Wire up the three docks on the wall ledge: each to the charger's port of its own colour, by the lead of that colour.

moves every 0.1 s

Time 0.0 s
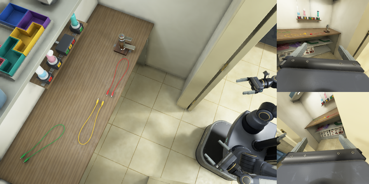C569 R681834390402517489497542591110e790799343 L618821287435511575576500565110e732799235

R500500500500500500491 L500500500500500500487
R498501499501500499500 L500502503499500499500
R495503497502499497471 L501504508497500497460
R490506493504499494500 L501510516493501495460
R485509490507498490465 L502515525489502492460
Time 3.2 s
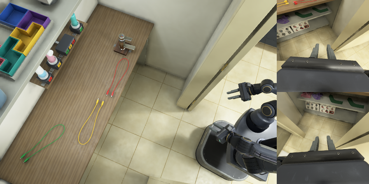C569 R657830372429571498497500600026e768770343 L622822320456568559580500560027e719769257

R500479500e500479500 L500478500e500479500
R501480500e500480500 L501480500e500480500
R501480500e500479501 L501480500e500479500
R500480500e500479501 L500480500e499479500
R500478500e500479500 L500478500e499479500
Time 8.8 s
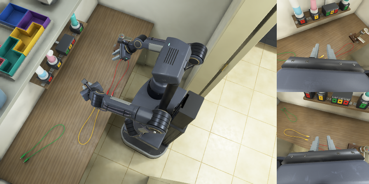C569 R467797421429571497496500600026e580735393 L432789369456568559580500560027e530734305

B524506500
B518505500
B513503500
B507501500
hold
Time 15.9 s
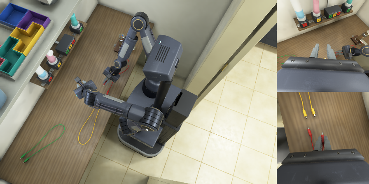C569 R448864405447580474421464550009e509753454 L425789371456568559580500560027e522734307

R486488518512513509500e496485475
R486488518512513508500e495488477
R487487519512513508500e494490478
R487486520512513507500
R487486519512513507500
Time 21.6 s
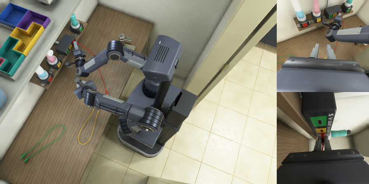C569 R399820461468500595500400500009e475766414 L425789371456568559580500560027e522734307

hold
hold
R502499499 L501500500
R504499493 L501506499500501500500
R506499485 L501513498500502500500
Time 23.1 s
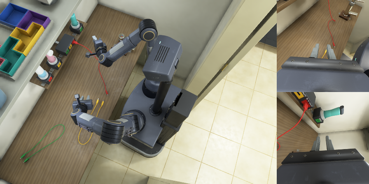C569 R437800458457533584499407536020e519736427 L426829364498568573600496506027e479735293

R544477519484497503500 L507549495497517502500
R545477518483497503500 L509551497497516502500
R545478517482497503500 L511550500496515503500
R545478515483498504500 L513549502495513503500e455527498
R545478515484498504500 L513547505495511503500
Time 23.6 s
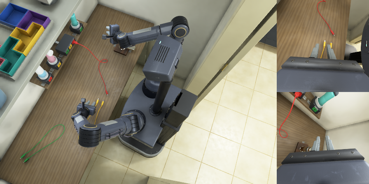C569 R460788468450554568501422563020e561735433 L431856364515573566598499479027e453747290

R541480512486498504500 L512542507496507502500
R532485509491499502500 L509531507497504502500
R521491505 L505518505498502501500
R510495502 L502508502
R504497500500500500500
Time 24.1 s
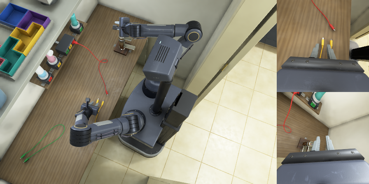C569 R472783471448560561501430571020e580741431 L434868367518576563596500473027e440757292

hold
hold
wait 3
L501498499
hold
hold
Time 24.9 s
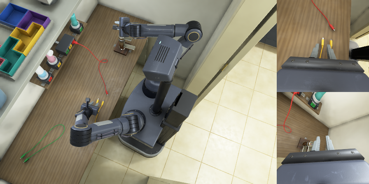C569 R472783471448560561502430571020e580741431 L434868367517576563596500473027e440757292

L501500500
hold
L501501501
L502505503
L503510507
L504516511
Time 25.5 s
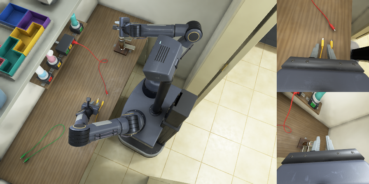C569 R472783471448560561501430571020e580741431 L434871369517576563596500473027e438759292

L504518512
L504517511
L503513508
L502508505
L502503502
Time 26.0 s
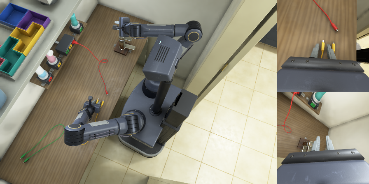C569 R472783471448560561501430571020e580741431 L435878373518576563596500473027e430768294

hold
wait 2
L500500499500500500473
hold
L501499500
hold
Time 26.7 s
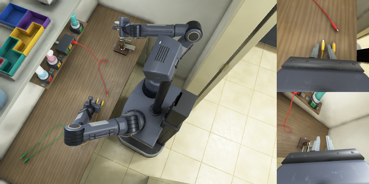C569 R472783471448560561502430571020e580741431 L436879373518576563596500473027e430768294

hold
hold
hold
hold
L501496499
L500489498
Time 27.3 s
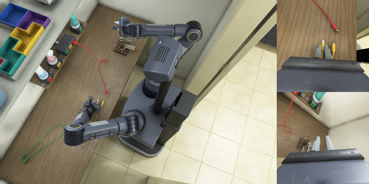C569 R472783471448560561501430571020e580741431 L436878373518576563596500473009e430768294

L499479500501498498500
L496469506503495494500
L494466512506493490500
R501500500 L494472516507491488500
L494478517508490486500
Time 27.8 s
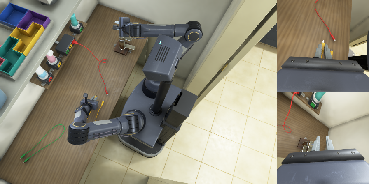C569 R472783471448560561502430571020e580741431 L433864377520569569598489482009e436760294

L493480518508490486500
L493481519508490486500
L494482520507490486500
L494482520507490486500
L493482521508490486500e492512495
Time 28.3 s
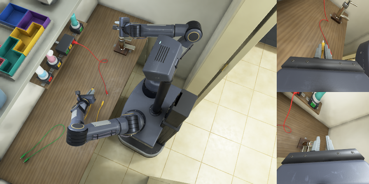C569 R472783471448560561501430571020e580741431 L429855388522553582594466497009e434763294

L493483521508490486500e491514494
L493483521507490486500
L493483522507490486500
L493483523507489486500
L493484523507489486500
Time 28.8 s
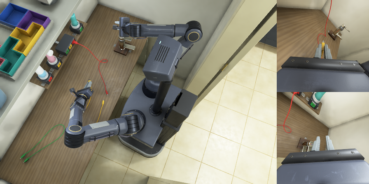C569 R472783471448560561502430571020e580741431 L425846399517536592581442507009e429770292

L493484522507490486500
L492484522507490486500
L492484523507490485500
L492484524507490486500
L492484524507490486500
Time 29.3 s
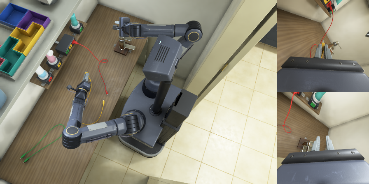C569 R472783471448560561502430571020e580741431 L420838412507520598561422511009e424779293

L492485524507489486500
L492485524507489486500
L492485524506490485500
L491485524506490485500
L491485525506490485500
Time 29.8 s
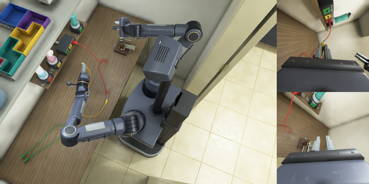C569 R472783471448560561502430571020e580741431 L415830425493508599536407510009e419789298

L491486525506489486500
L490486525506489486500
L490486525506489486500
L489487527505489486500
L487486529505490487500
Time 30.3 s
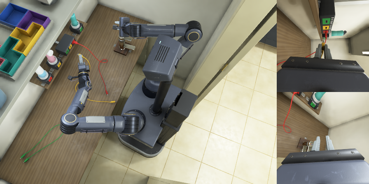C569 R472783471448560561502430571020e580741431 L409823439475501597510401504009e417785314

L487488526504493490500
L488492519502496494500
L491495511e499504509
hold
hold
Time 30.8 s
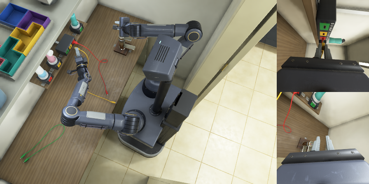C569 R472783472448560561502430571020e580741431 L403820448468500595500400500009e417786322

hold
hold
hold
L497499500
L493499502
L489500504
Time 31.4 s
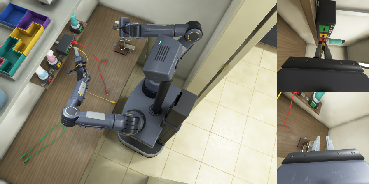C569 R472783471448560561502430571020e580741431 L401820449468500595500400500009e417786322

L487500504501499500500
L488499503
L491499503
L493499503
L492499503500499500500
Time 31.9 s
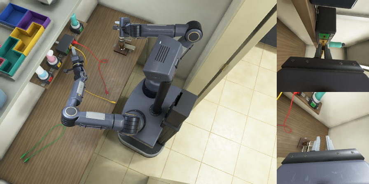C569 R472783471448560561502430571020e580741431 L396820450468500595500400500009e416789323

L490499504500497500500
L489499505500496500500
L487499505
L490499504
L489499504500497500500
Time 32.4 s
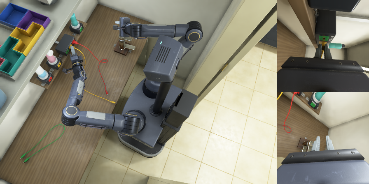C569 R472783471448560561502430571020e580741431 L395820451467500594499400500009e416789324

L490499504
L496499501501499500500
L501499499501501500500
L502499499
L502499499
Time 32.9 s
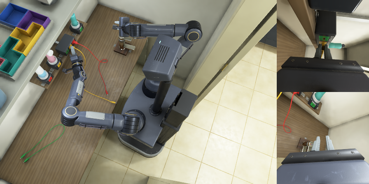C569 R472783472448560561501430571020e580741431 L395820451467500595499400500009e415790323

hold
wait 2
L502499499500500501511
hold
L502499499500501500500
hold
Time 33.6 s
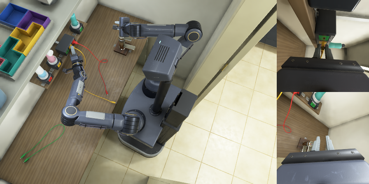C569 R472783472448560561502430571020e580741431 L396820451468500595500400500020e416789323

hold
hold
L501499498
L503499492
L505499484
L508500470499500500500
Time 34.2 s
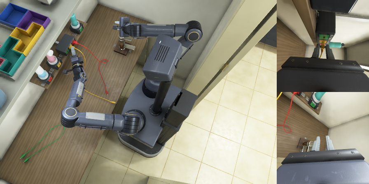C569 R472783472448560561502430571020e580741431 L397820448468500595500400500020e416789320

L509502457498499499500
L503506450495498498500
L496511447491497497500e513481457
L489515446487496496500e519473461
L486517448485495495500e526461473
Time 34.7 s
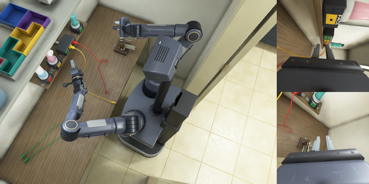C569 R472783471448560561501430571020e580741431 L397824423464513592495401512020e422778300

L483517447483494494500e531454482
L482517448483494494500e532459486
L480517447482494495500e529467487
L481518448482494496505e525477488
L480517447482493497500e522480490
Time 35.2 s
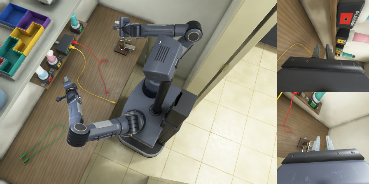C569 R472783471448560561502430571020e580741431 L387834395457544579482410540020e438759292

L479516448482493497500
L478515449483493498500
L478515449483493498500
L478515448482492498500
L478514449482492499500
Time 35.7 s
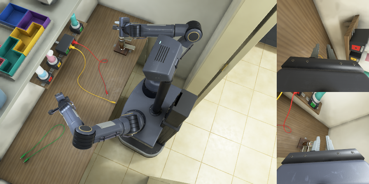C569 R472783471448560561501430571020e580741431 L376843367451568555471428563025e445753290

L477514448482492499500
L476514448483491499500
L476513449483491500500
L477512450483491500500
L477512449483491500500
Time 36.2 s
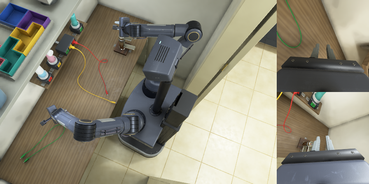C569 R472783471448560561502430571020e580741431 L364850339447582523459451577025e446750297

L477512450483491500500
L477511451484490501500
L476510451484490501500
L476511452484489501500
L476511451484489501500
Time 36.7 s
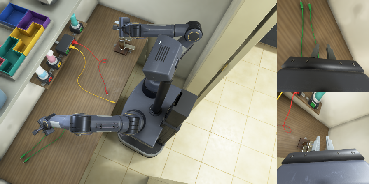C569 R472783471448560561502430571020e580741431 L352857313446583488444475579025e438754306

L476510453484489501500
L476510453484489501500
L476511454485489501500
L476511453486489502500
L476512454489491501500
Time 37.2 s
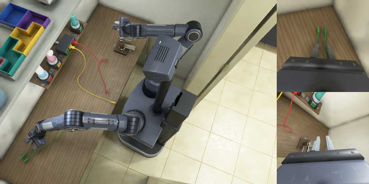C569 R472783471448560561502430571020e580741431 L339863287451575455429496571025e426767313

L477513460493494501500
L483512469496496501500
L489509482
L496504493
hold
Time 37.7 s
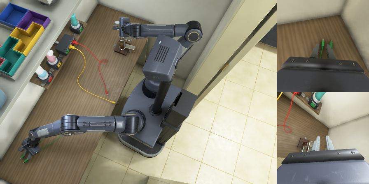C569 R472783471448560561501430571020e580741431 L331868273454571447425500566025e420778309

hold
hold
hold
L499503498
L497507496
L495514494
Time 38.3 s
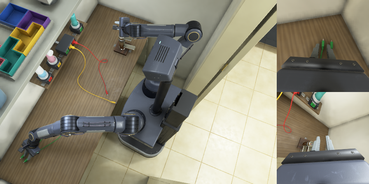C569 R472783471448560561501430571020e580741431 L330870272454571447425500566025e419780309

L492517492
L493518491
L494514492
L496509495
L498504498
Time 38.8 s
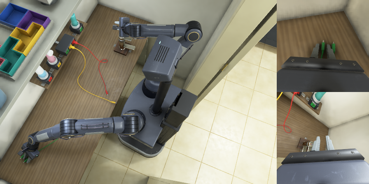C569 R472783471448560561501430571020e580741431 L326878269454571447425500566025e416789307

L500501499
hold
hold
L501499500500500500475
hold
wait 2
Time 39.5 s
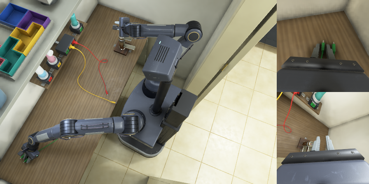C569 R472783471448560561501430571020e580741431 L326879268454571447425500566015e416790306

hold
hold
L501498500
L502492501
L504485504
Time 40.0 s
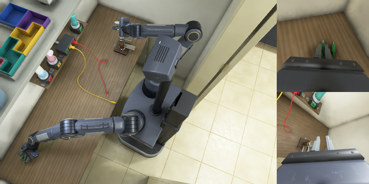C569 R472783471448560561501430571020e580741431 L327877269454571447425500566009e416789306

L509478516502501500500
L515475528504502500500
L520477540507504500500e515463512
L523483546510506500500
L524487549513508501500
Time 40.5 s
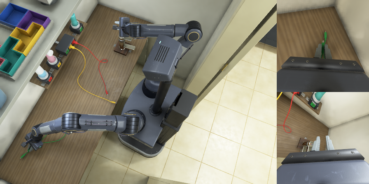C569 R472783471448560561502430571020e580741431 L335867287450576460430491571009e423772311

L523489549516509501500
L524489551517509501500
L524489551517509501500
L525489552517509501500
L525488552517509502500
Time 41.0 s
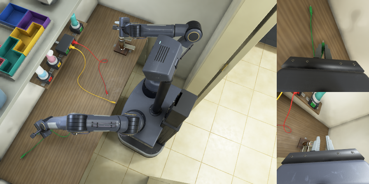C569 R472783471448560561501430571020e580741431 L347861314443582493443467575009e434759307

L525487551517509502500
L524488550516509502500
L525487550516508502500
L525487551516508502500
L526486551517508503500
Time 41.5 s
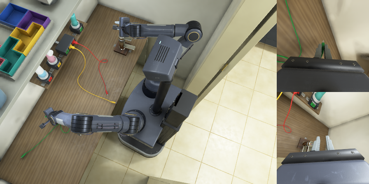C569 R472783471448560561502430571020e580741431 L359854342440576525456443569009e441752305

L525485550517508503500
L526485550516509503500
L526485550516509503500
L526484550516508503500
L526483550516508504500
